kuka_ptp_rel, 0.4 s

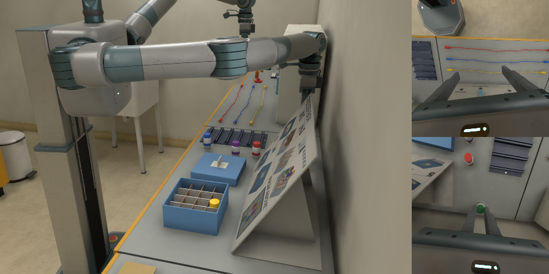R joints 95 8 -93 55 -85 90 -123, 757 -37 127, 1 0 -100, 18 98 0, 23. L joints -33 128 30 99 120 -77 26, 560 448 242, 0 0 -100, 0 100 0, 128. Torso joints 733. Base. Camera 520 -1123 539, -8 91 -40, 100 8 -1

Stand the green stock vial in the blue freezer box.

R: PTP_REL {A1 2.93, A2 11.14, A3 -0.36, A4 26.96, A5 2.22, A6 -0.89, A7 15.70}
R: GRIP(17.1)
